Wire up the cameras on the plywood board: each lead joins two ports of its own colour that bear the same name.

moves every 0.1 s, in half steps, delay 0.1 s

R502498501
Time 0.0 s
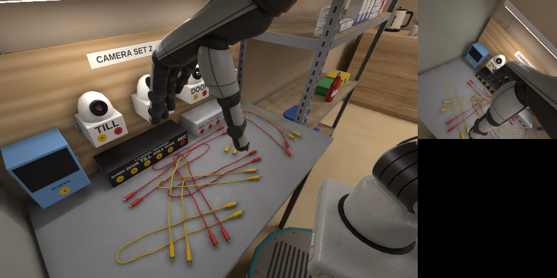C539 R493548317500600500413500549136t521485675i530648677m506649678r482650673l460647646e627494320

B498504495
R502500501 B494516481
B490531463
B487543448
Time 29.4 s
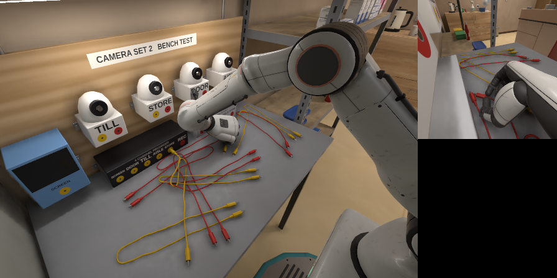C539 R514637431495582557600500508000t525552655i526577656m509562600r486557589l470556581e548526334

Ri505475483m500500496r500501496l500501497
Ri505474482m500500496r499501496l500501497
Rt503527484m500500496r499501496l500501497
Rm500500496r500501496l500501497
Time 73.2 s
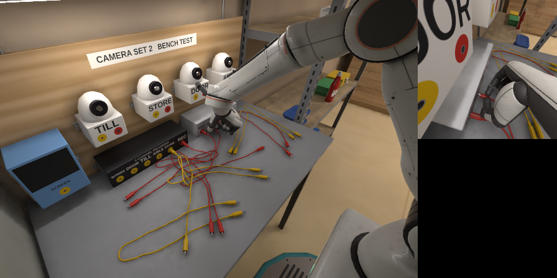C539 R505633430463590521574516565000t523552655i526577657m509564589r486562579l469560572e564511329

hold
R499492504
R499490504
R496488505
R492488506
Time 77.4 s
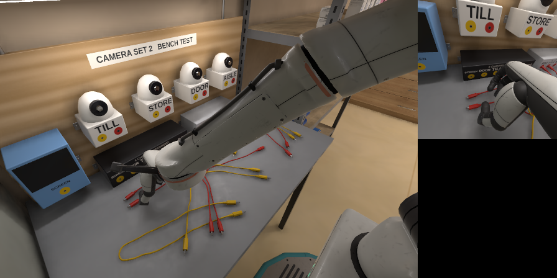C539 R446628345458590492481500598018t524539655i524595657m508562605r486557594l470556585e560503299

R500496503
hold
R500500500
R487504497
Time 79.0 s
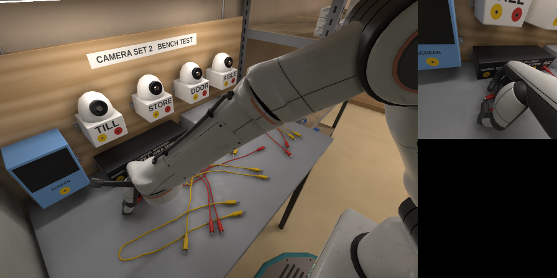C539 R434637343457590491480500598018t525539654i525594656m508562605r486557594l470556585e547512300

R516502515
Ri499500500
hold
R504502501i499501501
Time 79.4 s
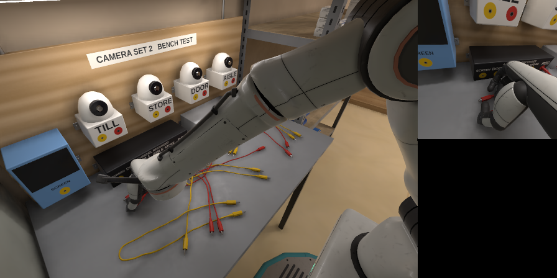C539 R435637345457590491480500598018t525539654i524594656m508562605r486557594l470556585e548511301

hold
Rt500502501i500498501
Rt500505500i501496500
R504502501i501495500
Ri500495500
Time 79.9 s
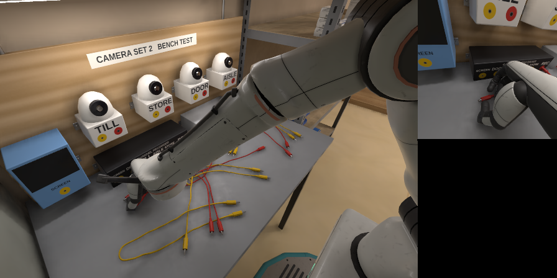C539 R436637346457590491480500598014t525542655i525592656m508562605r486557594l470556585e548511301

Rt499502500i500496500
Rt499502500i500496500
Rt499503500i500496500
Rt499503500i500496500
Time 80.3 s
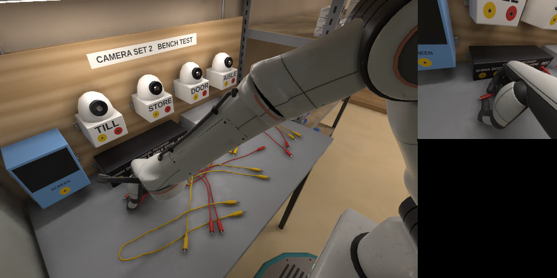C539 R436637346457590491480500598009t525544654i525587656m508562605r486557594l470556585e548511301

Rt499504500i500496500
Ri500495500
Rt499504500
Rt499504500i500501500
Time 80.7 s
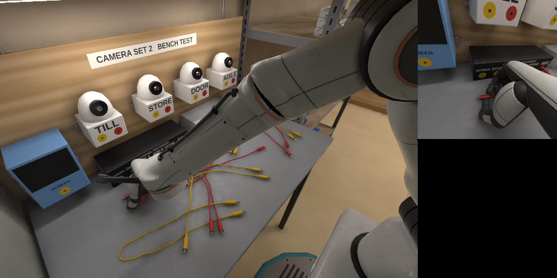C539 R436637346457590491480500598004t525547655i525583656m509562605r486557594l470556585e548511301

Rt499500500i500501500
Rt500507496i502491496m500500498r500500498l500500498
Rt502517491i504481490m500499495r500500496l500500496
Rt503524487i505476485r500500496l501500496
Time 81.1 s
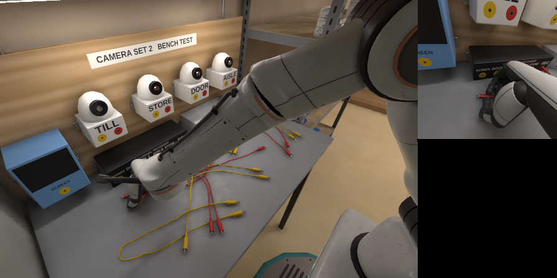C539 R436637346457590491480500598000t525551653i527579655m509562604r486557592l470556583e548511301

Rt503524488i503478487m500500495r500500496l501501496
Rt502522489i502480488m501500495r500500496l501501496
Rm501500496r500501496
Ri504479488m500500496r499501496l500501497
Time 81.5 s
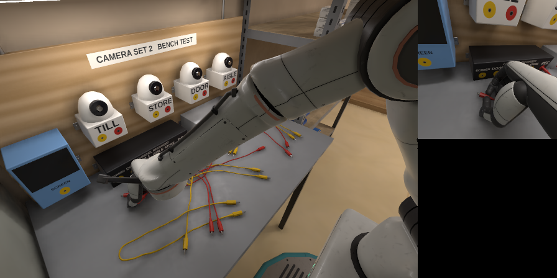C539 R436637346457590491480500598000t526552653i526578655m509561597r486557587l470557578e548511301

Rt503524487i505477486m500500496r499501496l500501497
R503498500m500500496r499501496l500501497
R504486501m500501496r500501497l500501497
R509472502500502500500i505477485r500502498l500501498
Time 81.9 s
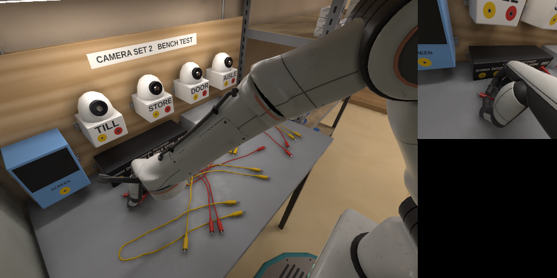C539 R436637346457590491480500598000t525552654i526578656m509561592r486558582l469558574e548511301

R515456504499504502500t502521489i504480488m500502498r500502498l500501498
R523448506499506502500t501517491i503484490m500501497r500501497l500501498
R537432512499510502500t501513494i502488493m500501497r499501497l500501498
R550420518497514500500t501512494m500501498r499502499l500501499
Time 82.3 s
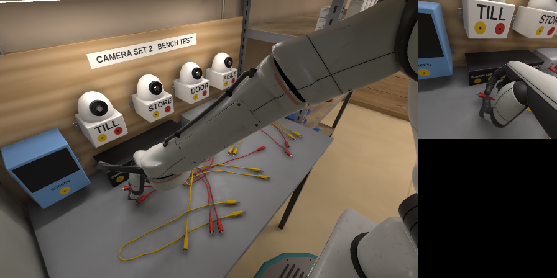C539 R440627347456589493484500599000t525552654i532578656m509563588r486560579l469560571e553507300

R561414524496516499500m500501500l500500501
R568418527497518497500t503515492i502486491m500500501
R573424534497520497500t503517491i503483490m500500502r500500501l501499501
R578432541496520499500t504520489i504481488
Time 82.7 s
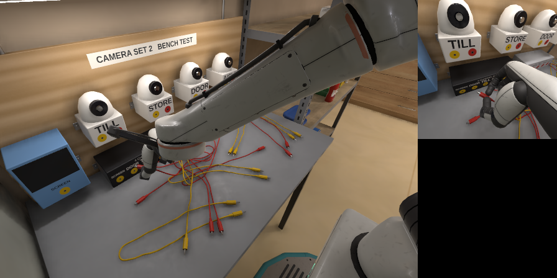C539 R453609352455589497497502600000t524552654i526578656m509564588r485561579l468560572e569499297

R583446553496522499500t504522488i504479486
R584462561496524499500t504524486i501477484
R584484568497524500500
R583502573497524500500
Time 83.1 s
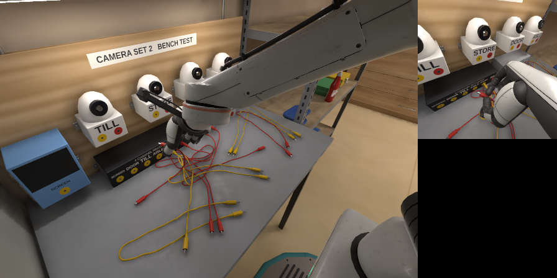C539 R470599364454589501514506599000t524552654i526578656m509564589r486561579l468559572e583494295

R577520576496526502500
R572530577496526502500
R570540578497526500500
R566542577497526500500
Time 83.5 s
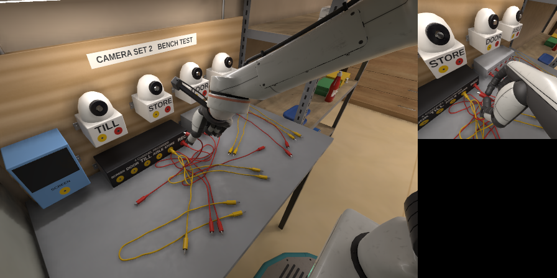C539 R487604381453588506531510594000t524552654i527578656m509564589r486561579l468559572e586494297

R564546576499526502500
R564548576499526502500
R562546576500524500500
R562546576500524500500
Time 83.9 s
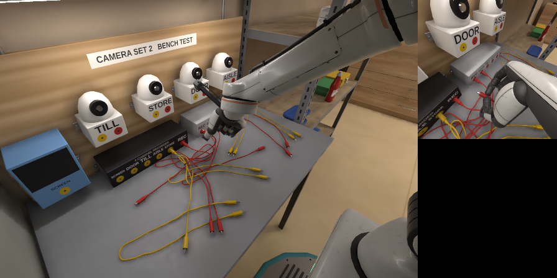C539 R501614398454588512548513587000t525552654i527578656m509564589r486561579l468559572e582495303

R562548579499524502500
R561548581499522502500
R557546582499520502500
R552544584502520501500
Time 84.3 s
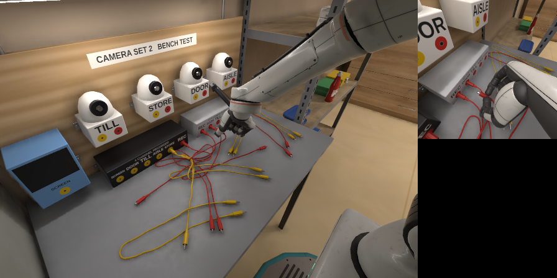C539 R512624413455587517559515579000t525552654i527578656m509564589r486561579l468559572e578499314

R536538586502516501500
R517532581500512500500
R506518549
hold
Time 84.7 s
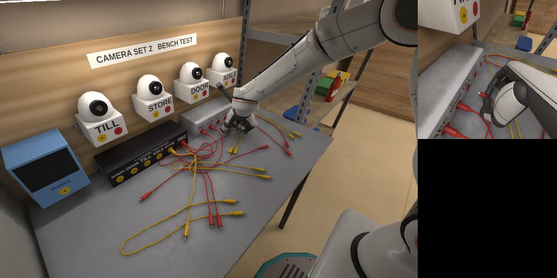C539 R520633433456587521568517571000t525552654i527578656m509564589r486561579l468559572e574506327

R502496501
hold
hold
hold
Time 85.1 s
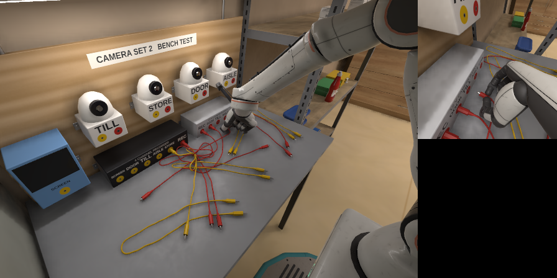C539 R520633434456587522569516571000t525552654i527578656m509564589r486561579l468559572e573507328

R496496507498496496500
R490496515493494489500
R485498519489494488500
R485498516490492490500
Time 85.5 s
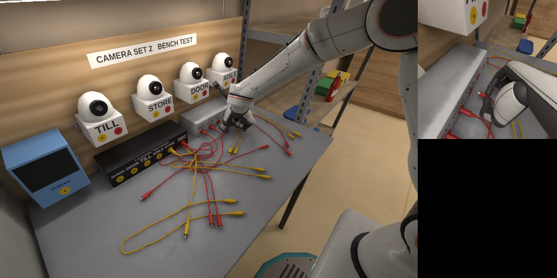C539 R518633436460590518568515572000t525552654i527578656m509564589r486561579l468559572e572508330

R489496514495494493500
R491496511
R491498508
R492500506
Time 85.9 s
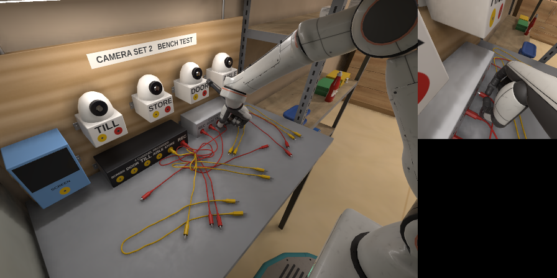C539 R516633438464592513566515574000t525552654i527578656m509564589r486561579l468559572e569511333

R496498505
hold
Rt506525486
hold
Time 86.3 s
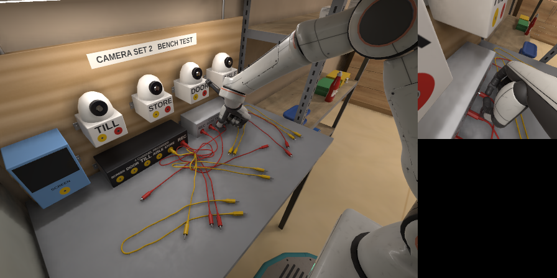C539 R515634439464592514566515574000t525552654i527578656m509564589r486561579l468559572e569512334

hold
hold
R500490503502502501500
R500486503502504504500
R496484505
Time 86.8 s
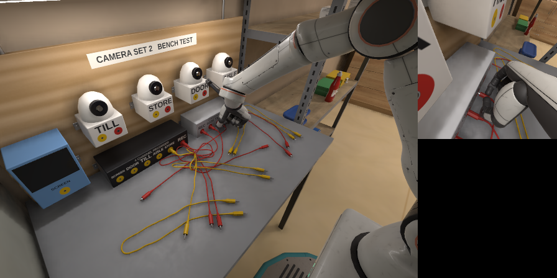C539 R515633439463592514567515573000t525552654i527578656m509564589r486561579l468559572e569512333

R493484505503502503500
R489488507
R488492508
R486490511
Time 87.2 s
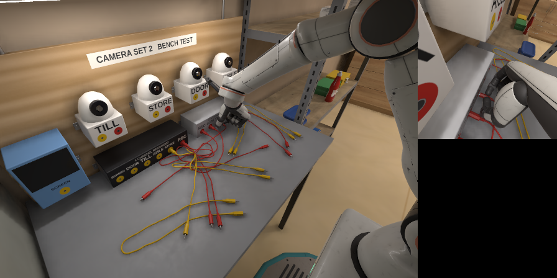C539 R515632439463591516568515572000t524552654i526578657m509564589r486561579l468559572e569511333

R484488513
R486490511t504524486
R491496508
hold
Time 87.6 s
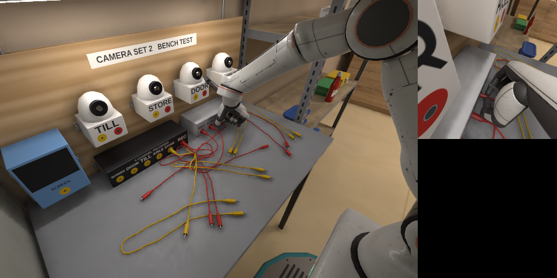C539 R513632441463591516568516572000t523552654i526578657m509564589r486561579l468559572e568512334

hold
R497496503t504519490i504482488
R502498501t501507497i501493496
Rt500499500i500501500
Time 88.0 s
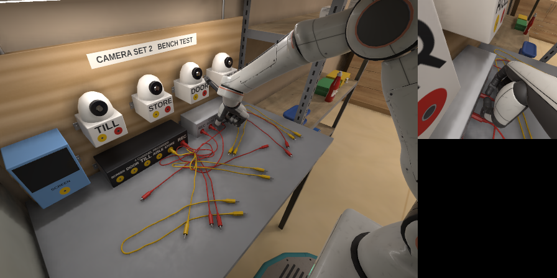C539 R513632441462591516568515572000t523552654i526578657m509564589r486561579l468559572e568512334

R503496500t500499500
R514486493498498499500t500498500i500502500
R525476485497496495500t500498500i500503500
R534472481495488488500t500495499i499507500m500499503r500499502l500499502
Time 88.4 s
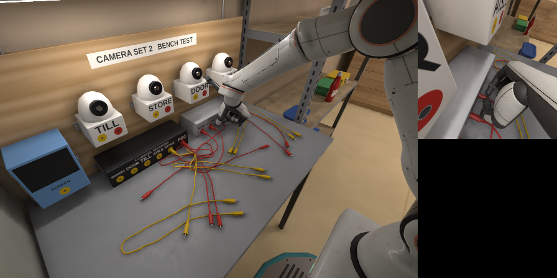C539 R514631440463591515567515572001t523550655i526579657m509564589r486561579l468559572e569511333

R535476479491478480500t501493500i499509500m500499508
R534482481486474476500t501496500m500499508r500497508l501497507
R531486484486474476500m499500509r500498506l501499504
R530488486485474477500m499499508r500496506l502498507
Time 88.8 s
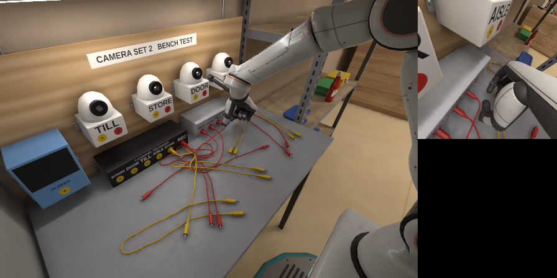C539 R522626436474596505559512580011t524544654i525589657m509563596r486559583l468557575e573508330

R528490484484474479500m500500503r500498505l501499506
R527492486482474480500m500500503l501499505
R527494486481474482500r500500502
R526494487481472482500r500501502l501500501
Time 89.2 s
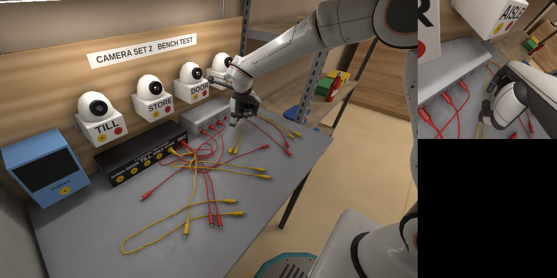C539 R530625431492599488542515590011t524544654i525590657m509562603r486556591l470555584e574507330

R526492487481472485500m500500502r500501502
R524494486480472486500
R523494488479472488500
R522496489480472489500
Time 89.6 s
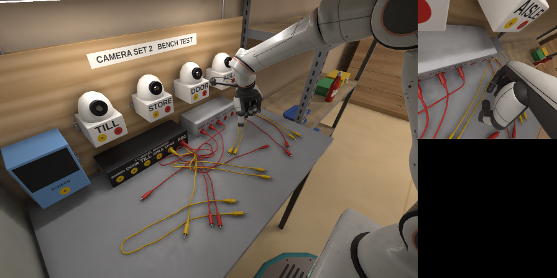C539 R535623428506597475526523594011t524544654i525590657m509562605r486557593l470555584e575508332

R522496489481470492500
R523498488479470494500
R522498489479470494500
R522496489478470495500
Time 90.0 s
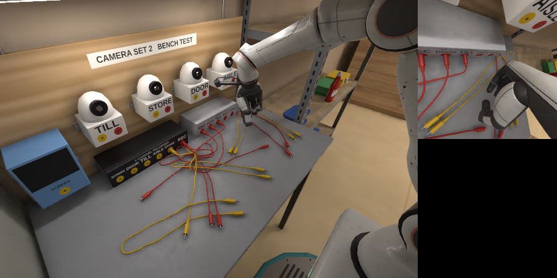C539 R541623425521590462505538592011t524544654i525590657m509562606r486557593l470555584e576509335

R522496489480470496500
R522498489480470499500
R519498487480468499500
R519498490480468502500
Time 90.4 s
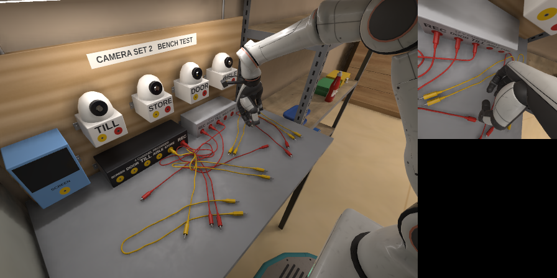C539 R546622422531584456487550586011t524544654i525590657m509562606r486557593l470555584e577511338

R519498490482470503500
R520498488481470505500
R520498488481470505500
R520500488482470506500
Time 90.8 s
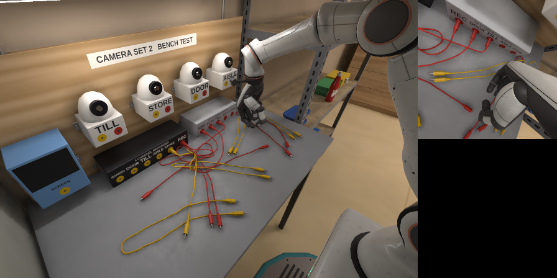C539 R551622420542577453464562570011t524544654i525590657m509562606r486557593l470555584e578513341

R519498490482468509500
R519498490481470510500
R520498488483470512500
R520498488484470513500
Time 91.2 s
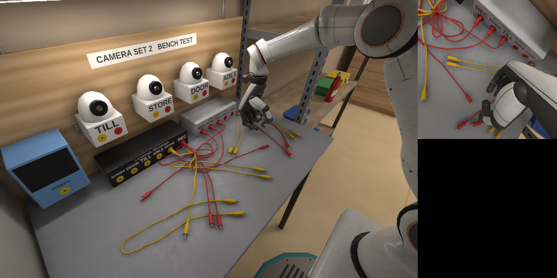C539 R555622418548574453446567550011t524544654i525590657m509562606r486557593l470555584e580515344

R520498488484470513500
R519500487486470514500
R520500485486472517500
R521498486486472517500
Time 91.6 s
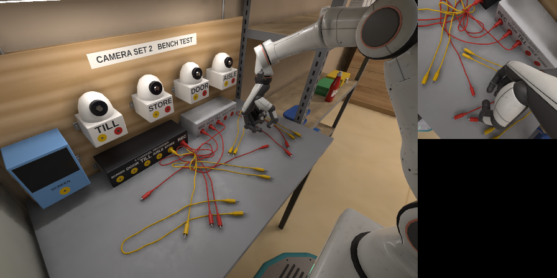C539 R559622415551575458429564528011t524544654i525590657m509562606r486557593l470555584e582516346

R521498486486472517500
R520498485486472520500
R523498485489472522500
R523498485489474522500
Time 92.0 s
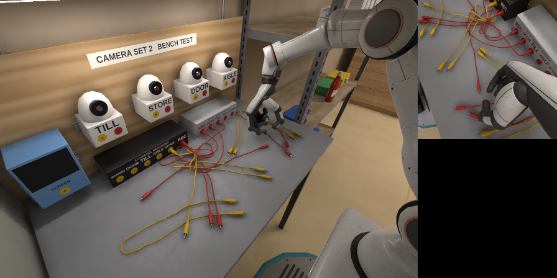C539 R563622413549578462416554505011t524544654i525590657m509562606r486557593l470555584e585517348

R523500485491476524500
R523502485491476524500
R525500485491478526500
R527500483493480528500
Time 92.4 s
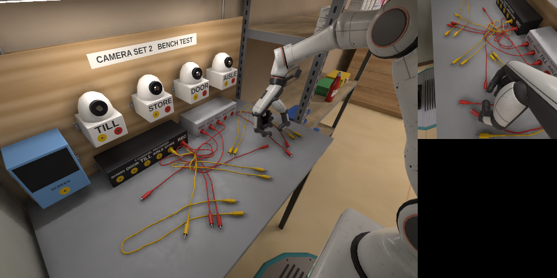C539 R568623410541585466409538485011t524544654i525590657m509562606r486557593l470555584e589517349

R528502482494480529500
R529504480495480532500
R529510480495482532500
R528520479493488528500
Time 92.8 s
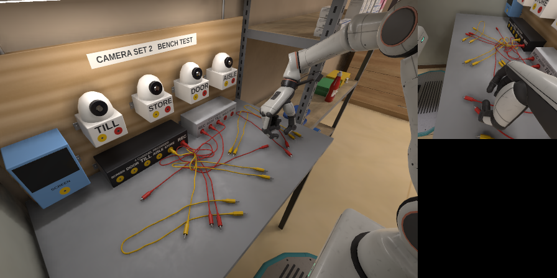C539 R573624407527591468406518471011t524544654i525590657m509562606r486557593l470555584e595517349

R525528476491490524500
R515522484493494515500
hold
hold
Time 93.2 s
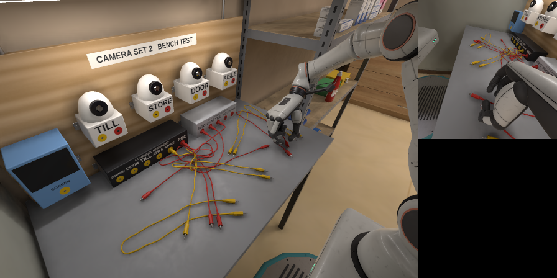C539 R577629403513593465407499463011t524544654i525590657m509562606r486557593l470555584e600520352

R500498497
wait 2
R500498497
hold
R501498496
hold
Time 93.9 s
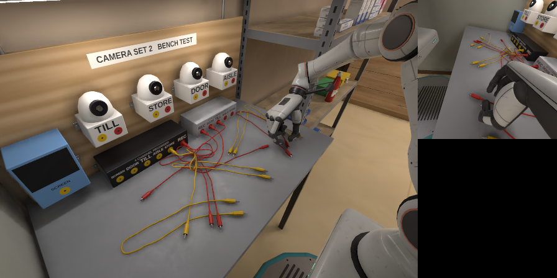C539 R577629403513593465407500463011t524544654i525590657m509562606r486557593l470555584e599520353

hold
hold
R501508486
R504516473
R507520467
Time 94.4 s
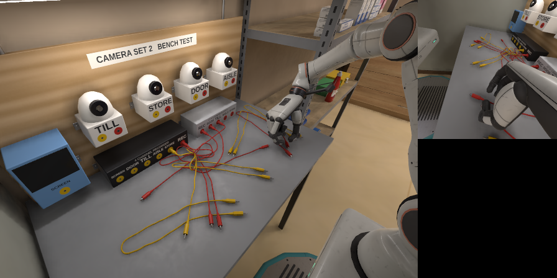C539 R577629402514593465407500463011t524544654i525590657m509562606r486557593l470555584e600519352

R506518471502498501500
R502520481
R501520493
R500520497
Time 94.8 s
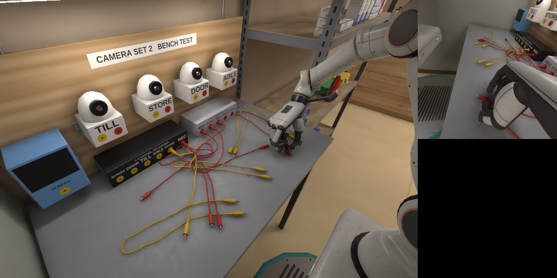C539 R578634396514593466407500462011t524544654i525590657m509562606r486557593l470555584e600518351

R500516497
R500508497
R501504498501500498500
Ri499500500
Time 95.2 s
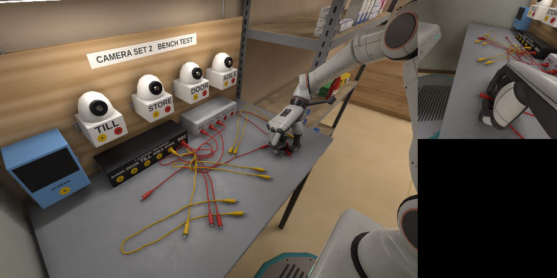C539 R578637396513593465407499462011t524544654i525589656m509562606r486557593l470555584e600519352

hold
Rt500502501i500498501
Rt500504501i500496501
hold
Rt500503500i501495500
